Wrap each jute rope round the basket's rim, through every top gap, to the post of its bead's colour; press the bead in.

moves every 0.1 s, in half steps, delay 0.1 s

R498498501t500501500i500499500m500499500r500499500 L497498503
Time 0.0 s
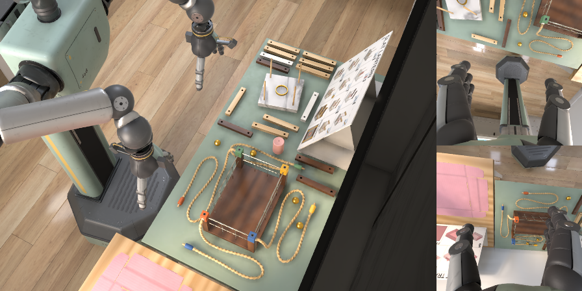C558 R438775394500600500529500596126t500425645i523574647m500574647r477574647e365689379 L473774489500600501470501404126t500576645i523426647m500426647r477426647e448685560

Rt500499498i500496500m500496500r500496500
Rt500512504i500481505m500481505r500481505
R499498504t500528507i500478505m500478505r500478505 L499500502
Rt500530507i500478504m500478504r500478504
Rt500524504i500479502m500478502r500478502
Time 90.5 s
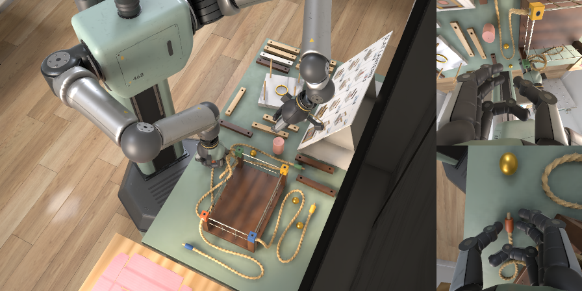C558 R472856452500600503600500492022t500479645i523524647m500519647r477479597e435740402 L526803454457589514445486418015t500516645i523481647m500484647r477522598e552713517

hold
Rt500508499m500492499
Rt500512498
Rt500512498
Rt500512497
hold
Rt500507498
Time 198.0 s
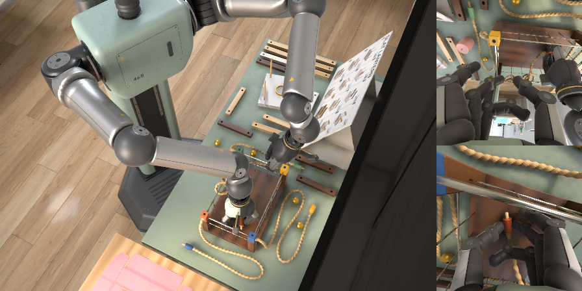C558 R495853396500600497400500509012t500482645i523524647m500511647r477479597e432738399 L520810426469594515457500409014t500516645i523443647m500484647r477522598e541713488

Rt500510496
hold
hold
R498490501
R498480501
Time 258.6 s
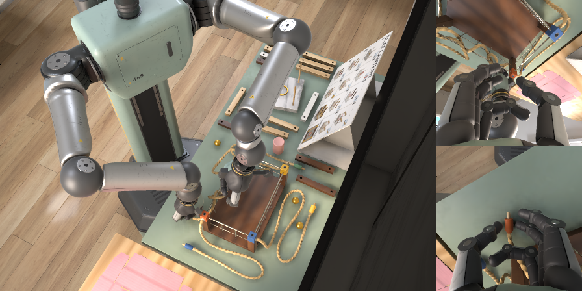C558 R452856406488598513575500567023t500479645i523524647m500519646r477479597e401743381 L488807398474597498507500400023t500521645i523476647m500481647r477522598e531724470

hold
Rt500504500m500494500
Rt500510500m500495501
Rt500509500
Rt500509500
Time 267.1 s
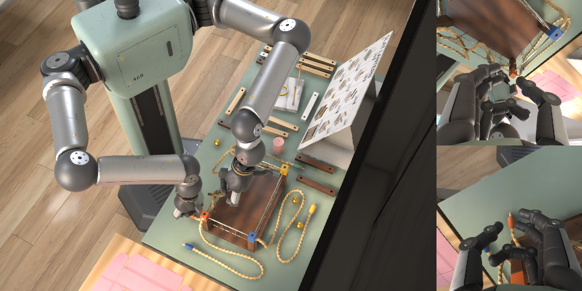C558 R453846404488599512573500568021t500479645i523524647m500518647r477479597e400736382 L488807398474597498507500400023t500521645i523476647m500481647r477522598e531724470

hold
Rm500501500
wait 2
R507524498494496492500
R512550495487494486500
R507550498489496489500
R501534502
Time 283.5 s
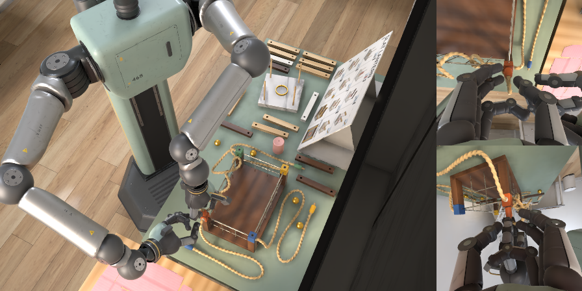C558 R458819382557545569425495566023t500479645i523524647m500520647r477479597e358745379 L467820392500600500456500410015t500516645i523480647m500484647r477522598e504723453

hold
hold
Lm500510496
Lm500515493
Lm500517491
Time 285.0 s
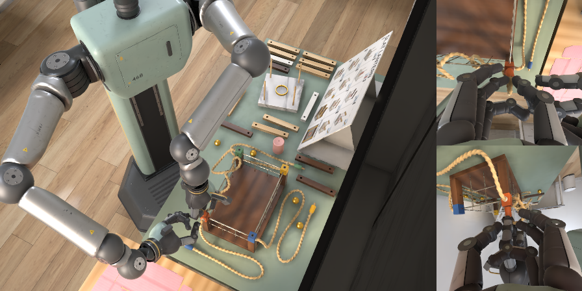C558 R458819382557545569425495566023t500479645i523524647m500520647r477479597e358745379 L467821393500600500457500410003t500514646i523480647m500493646r477522598e504723452

L496522499t500489497m500518490
L496520499t500486496
Lt500484495
Lt500483494m500518492
L498516501t500482493m500517493
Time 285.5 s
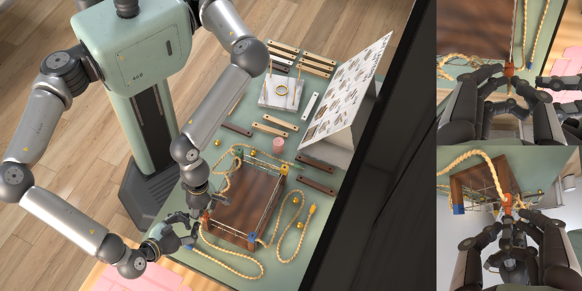C558 R458819382557545569425495566023t500479645i523524647m500520647r477479597e359745379 L467821392500600500457500410002t500510646i523480647m500490645r477522598e504724452

L497510503
L497502503
L497496503t500501499m500509499
L497490503t500501498m500513498
L499490504t500502497
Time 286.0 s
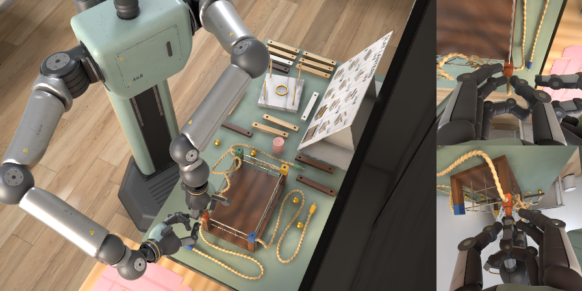C558 R458819382557545569425495566023t500479645i523524647m500520647r477479597e358745379 L467821392500600500457500410003t500510646i523480647m500490646r477522598e504723452

L497494503t500499498m500515496
L497496503m500509496
Lt500496500m500505497
Lm500503497
hold
L501502504m500504497
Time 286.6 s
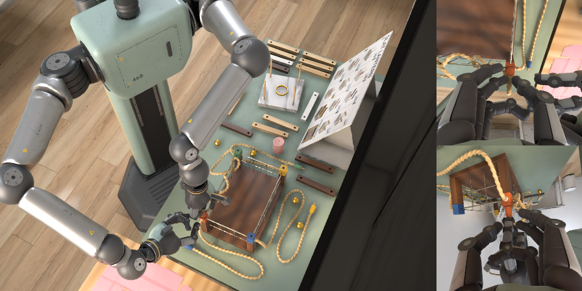C558 R458819382557545569425495566023t500479645i523524647m500520647r477479597e358745379 L467820392500600500456500410004t500513646i523480647m500492647r477522598e504723452

L501506504
hold
L501504504
R501498502
Lt500497499
Lt500513500i500496500m500489501
Lt500516498
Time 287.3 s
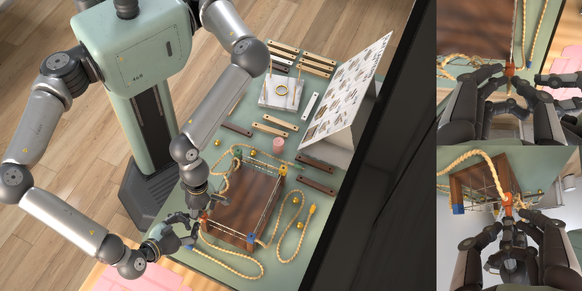C558 R458819382557545569425495566023t500479645i523524647m500520647r477479597e358745379 L467820392500600500456500410003t500512646i523480647m500491646r477522598e504723452

Lt500517498
Lt500507499
Lt500500501
Lt500496501
hold
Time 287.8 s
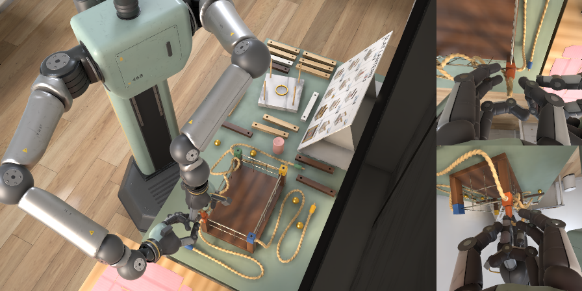C558 R458819382557545569425495566023t500479645i523524647m500520647r477478597e358745379 L467821392500600500457500410027t500525645i523476647m500480647r477522598e505723452

Lt500497500
hold
hold
R495478495 L501460502
R491458489498500501500 L504424507
R487442503489500509500 L521418531500504500500e519442530
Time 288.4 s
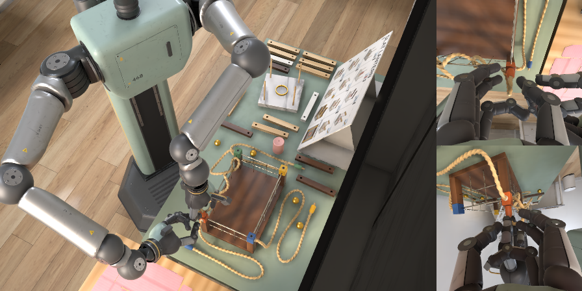C558 R458818381557545569425495566023t500479645i523524647m500520647r477479597e358744379 L467818392500600500456500410024t500522645i523476647m500480647r477522598e504721453

R485436525479502517500 L538434558500510500500e539432548
R486442538470502525500 L557452580500516500500e560442562
R480456544467502530500e483434516 L568468593500518500500e574462570
R477468547461502535500 L576480602500518500500
R474476549459502536500 L577486604502520501500
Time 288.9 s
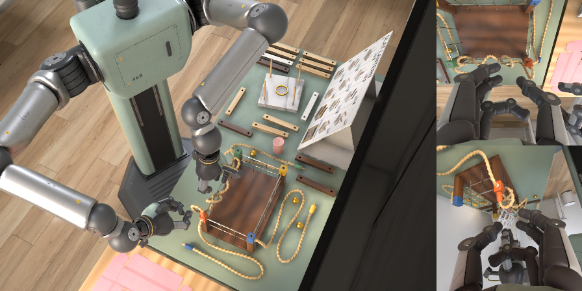C558 R453804387548567556427496568023t500479645i523524647m500520647r477479597e351727383 L478802408500600499447499415024t500522645i523476647m500480647r477522598e518706468

R474476551459504536500 L577488606502522501500
R473476553459504536500 L578488609501522498500
R475478553459502536500 L578488609501520498500e562490606
R476480549459502534500 L574488601502518501500e552494606
R486486529475502522500 L545494564502512501500
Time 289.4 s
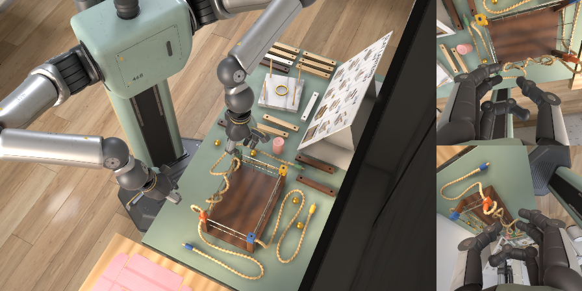C558 R445799399522595523430499571023t500479645i523524647m500520647r477479597e356709388 L499799436500600499432500427024t500522645i523476647m500480647r477522598e539702495

R495494511492500508500 L516498523
hold
L493498494
hold
hold
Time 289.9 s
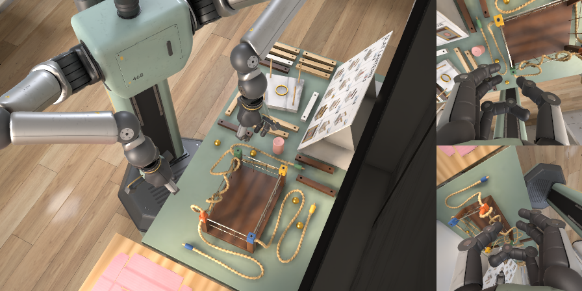C558 R443797402512599512430500572023t500479645i523524647m500520647r477479597e362702390 L505798443500600500428500430024t500522645i523476647m500480647r477522598e543702504

hold
R500498506 L499498504
hold
hold
hold
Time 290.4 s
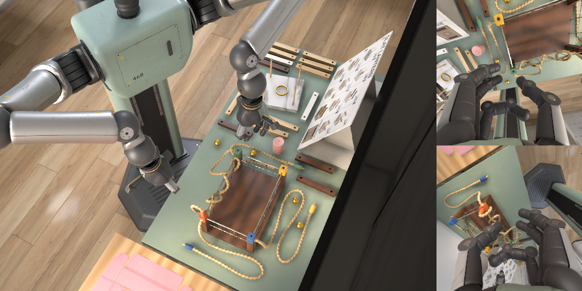C558 R443797403512598512430500572023t500479645i523524647m500520647r477479597e362702390 L505798444500600500428500430024t500522645i523476647m500480647r477522598e543702504

hold
B500500504
B499499516
B497497533
B496496549
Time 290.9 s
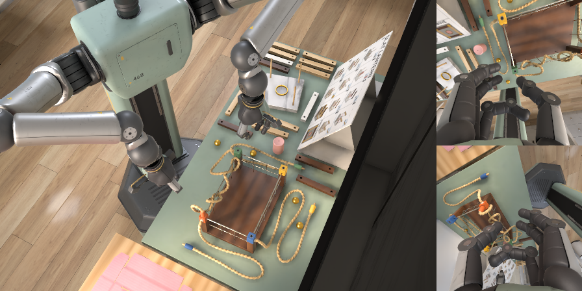C558 R446797404512598513428500569023t500479645i523524647m500520647r477479597e364702389 L507798447500600500430500428024t500522645i523476647m500480647r477522598e543702506

B496495560
B496495565
B495495565
B495495560
B496496551
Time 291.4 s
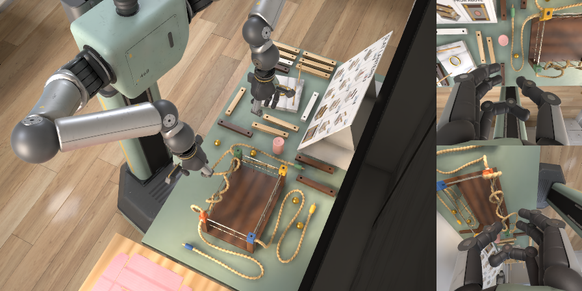C558 R467797414509598515414500551023t500479645i523524647m500520647r477479597e389702382 L516798470500600500449500414024t500522645i523476647m500480647r477522598e538702534

B498497536
B499499519
hold
hold
hold
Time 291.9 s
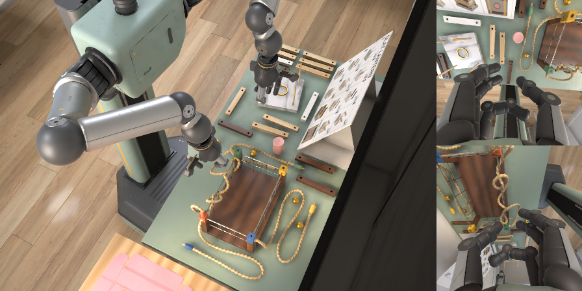C558 R474797420507599516410500543023t500479645i523524647m500520647r477479597e402702380 L518798480500600500457500410024t500522645i523476647m500480647r477522598e532702549

hold
hold
hold
Rt500502500i500498500m500498500
Rt500505500i500495500m500497500
Rm500497500
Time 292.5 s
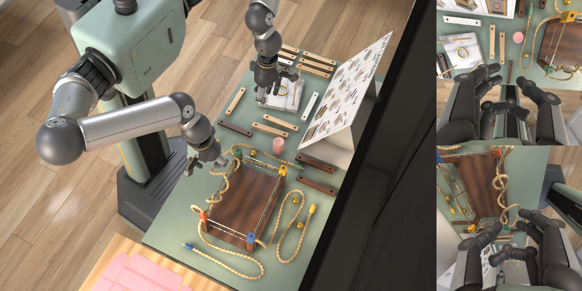C558 R474797420507598516410500543023t500479645i523524647m500519647r477479597e402702380 L518798480500600500457500410024t500522645i523476647m500480647r477522598e532702549

hold
hold
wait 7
R498500499
hold
hold
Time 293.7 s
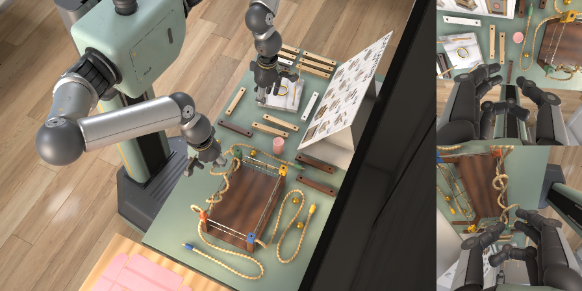C558 R474797420507598516410500543015t500484645i523520647m500516647r477479597e402703380 L518798480500600500457500410024t500522645i523476647m500480647r477522598e532702549

hold
Li500509500
hold
hold
Li500504499
hold
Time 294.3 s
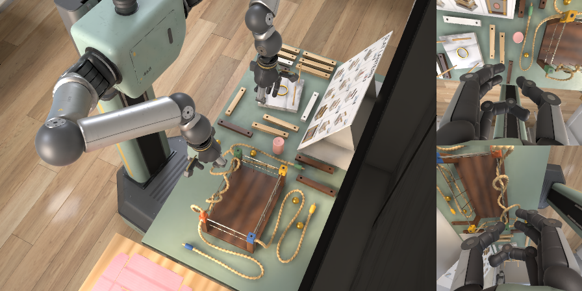C558 R474797419507598516410500543015t500484645i523520647m500516647r477479597e402703380 L518798480500600500457500410024t500522645i523485647m500480647r477522598e532702549

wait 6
L498500499
hold
hold
L499498502
hold
R498498499 L503502497
R496504491505496497500 L526526466499500498500
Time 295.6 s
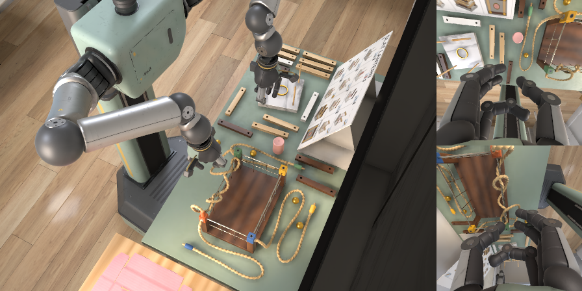C558 R474797419507598516410500543015t500484645i523520647m500516647r477479597e402703380 L518798479500600500457500410024t500522645i523485646m500480647r477522598e532702548

R493508479512494495500 L552550431498500493500
R491512473514494495500 L567562415496500491500
R491512473514492495500 L568564413496500491500
R490512476514492494500 L563566422494498492500e501540421
R491510479514492494500e472536482 L556570432494498492500
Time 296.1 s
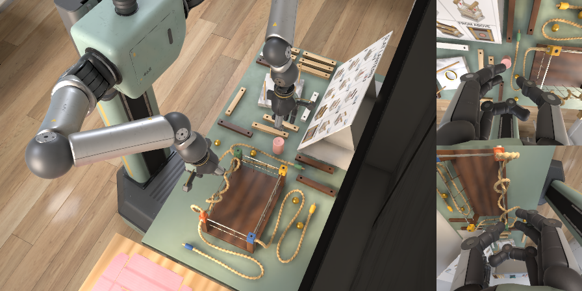C558 R472801413511595528407500537015t500484645i523520647m500516647r477479597e393710375 L534815458506600498457500410024t500522645i523485646m500480647r477522598e534712528

R491508481514492495500e478540482 L546576446
R491510479514492495500e480538484 L538584459497500495500
R492510477514492495500e481534486 L528594474
R491510479512494495500e484530489 L518592488
R494506490 L507560498
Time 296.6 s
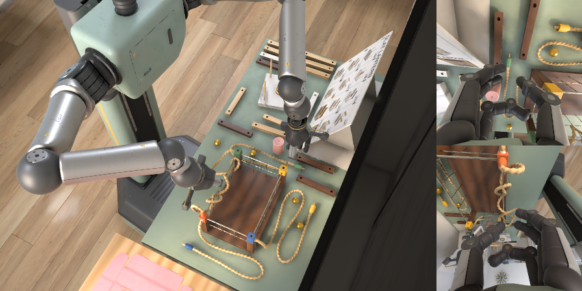C558 R470803407513590541405500530015t500484645i523520647m500516647r477479597e386720371 L544838448509600497457501410024t500522645i523485646m500480647r477522598e535727514

R498500499
R499498504500500500500 L499498504
hold
R499498502 L499504502
L501532498498498499500
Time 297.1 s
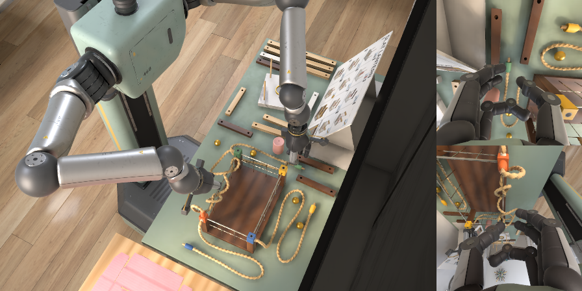C558 R470804406513590542405500530015t500484645i523520647m500516647r477479597e386720371 L544841447509599496457500410024t500522645i523485646m500480647r477522598e535729514

L501562496
L501564498
L502548501
L500536500
L499526502e500532494
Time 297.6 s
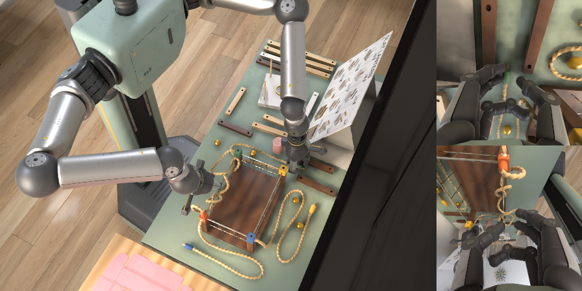C558 R470804406513590542405500530015t500484645i523520647m500516647r477479597e386720371 L545855446509599496458500409024t500522645i523485646m500480647r477522598e535737511

R499498504 L499514502
L501506502
Lt500499500m500501500
hold
Lt500498500
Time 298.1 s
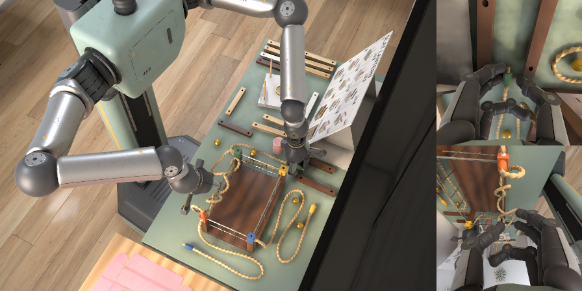C558 R470804406513590542405500530015t500484645i523520647m500516647r477479597e386720371 L544857446509599495458500409023t500521645i523485646m500480646r477522598e535741510

L498504506
L498504508t500498500
hold
hold
Lt500495500m500505501
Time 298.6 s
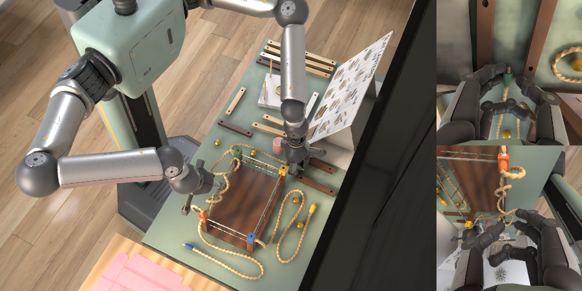C558 R470804406513590542405500530015t500484645i523520647m500516647r477479597e386720371 L544857446510599495458499409022t500521645i523485646m500481646r477522598e535741511

Lt500491500m500506500
Lt500491500
L497504503t500491500
Lt500492500
Lt500495499
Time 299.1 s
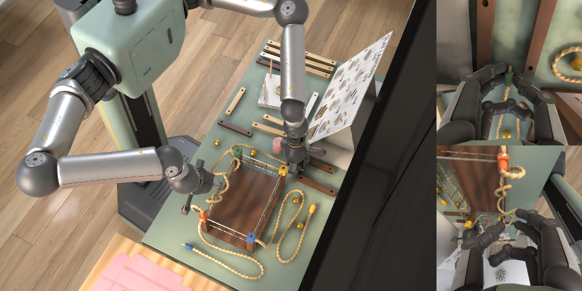C558 R470804406513590542405500530015t500484645i523520647m500516647r477479597e386720371 L544856446510599495458499409012t500514646i523485646m500484647r477522598e535740511

Lt500498498
Lt500502497
Lt500506498
L498504508t500506498
Lt500507498
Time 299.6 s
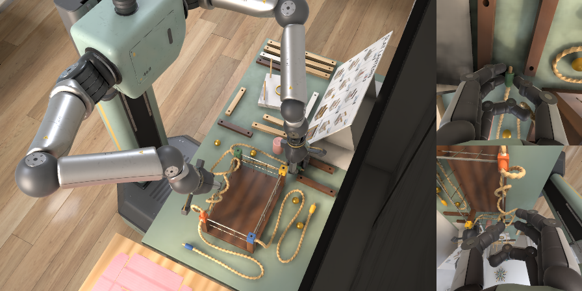C558 R470804406513590542405500530015t500484645i523520647m500516647r477479597e386720371 L544857447510599495458500409014t500518644i523485646m500486646r477522598e535741511

Lt500504500
Lt500500501
L497500503t500497502
L497494503t500496501
L495478505t500494501m500501501
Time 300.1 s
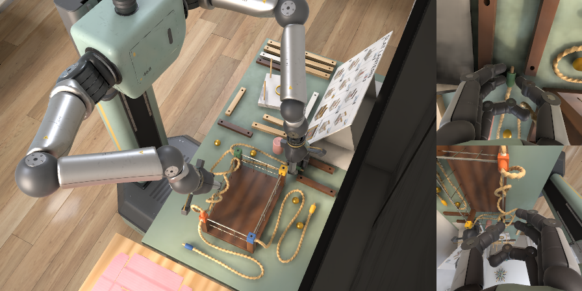C558 R470804406513590542405500530015t500484645i523520647m500516647r477479597e386720371 L544857447510599495458500409015t500520644i523485646m500487646r477522598e535740511

L495446505
L492432506t500498500
L495454505
Lt500501500
hold
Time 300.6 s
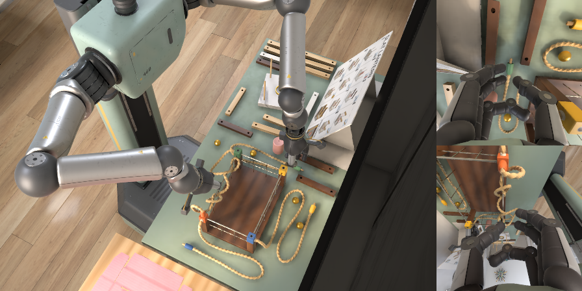C558 R470804406513590542405500530015t500484645i523520647m500516647r477479597e386720371 L543846447510599495458500409010t500515645i523485646m500487647r477522598e536733514

hold
hold
hold
L499498504
hold
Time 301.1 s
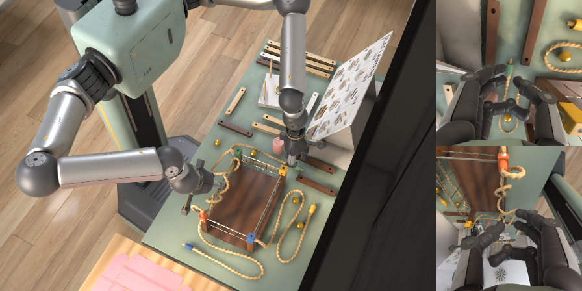C558 R470804406513590542405500530015t500484645i523520647m500516647r477479597e386720371 L543846447509599495458500409011t500516645i523485646m500488647r477522598e536733514

hold
Lt500505500m500499499
Lm500494500
L499498504m500494500
Lm500494500
hold
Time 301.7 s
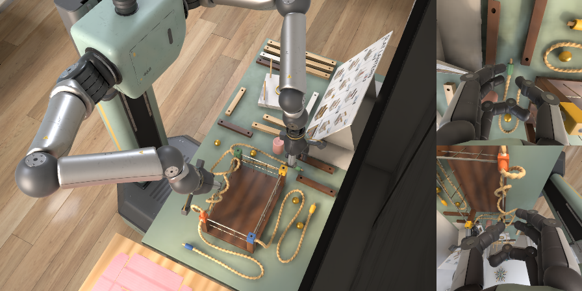C558 R470804406513590542405500530015t500484645i523520647m500516647r477479597e386720371 L543846448509599495458500409020t500520645i523485646m500483647r477522598e536733514

hold
hold
L499498502
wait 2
L505520497510518509500
L509540490518534517500e477550442
L507542491515528514500e480550451
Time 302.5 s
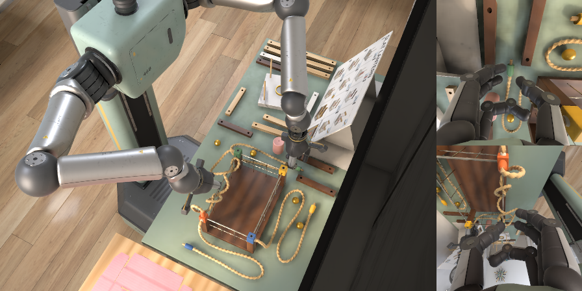C558 R470804406513590542405500530015t500484645i523520647m500516647r477479597e386720371 L544850447503600502447503415023t500521645i523485646m500481646r477522598e534738508

L501530498507512506500e488536474
L499522504e492522485
L498518506
L499510504
L499504502
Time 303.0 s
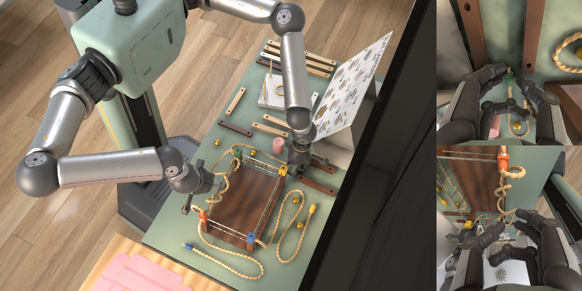C558 R470804406513590542405500530015t500484645i523520647m500516647r477479597e386720371 L544856446500600505442504418022t500520645i523485646m500481646r477522598e532743505

Lt500501500
hold
Lt500502501
L499500504500500500500t500503501
Lt500504501
L499500502t500504501
